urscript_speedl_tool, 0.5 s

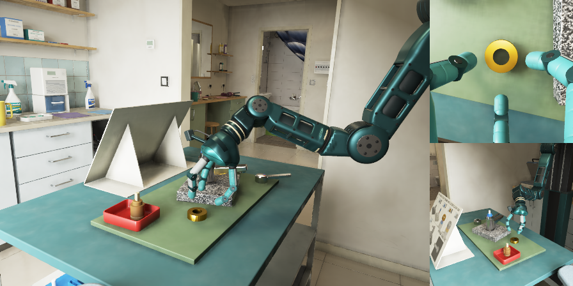R -15 292 708, -32 95 2, 71 22 67, 62, tips 0 -39 152, 34 20 153, -34 20 152. Camera 371, 1 22 97, 100 -4 0

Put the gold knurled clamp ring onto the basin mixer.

speedl(in_tool([0.010, -0.009, 0.063, -0.37, -0.37, 0.00]), a=5)
rq_move(148)
set_thumb([0.000, 0.000, 0.000])
set_index([0.000, 0.000, 0.000])
set_middle([0.000, 0.000, 0.000])
